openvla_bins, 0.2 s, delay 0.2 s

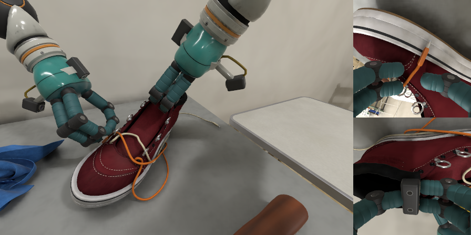R -23 -37 308, -51 54 67, -39 55 -74, 13, tips 0 -16 129, 12 15 130, -12 13 131. L -121 31 284, 57 79 22, 2 -28 96, 18, tips 0 18 129, 12 -17 130, -12 -17 130. Base. Head -12 30. Camera 1061, 0 -86 -50

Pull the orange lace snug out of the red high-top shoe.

128 128 128 128 128 128 0 128 128 128 128 128 128 128 128 128 128 129 128 128 128 128 36 128 128 128 128 128 128 128 128 128 128 128 128 128 128
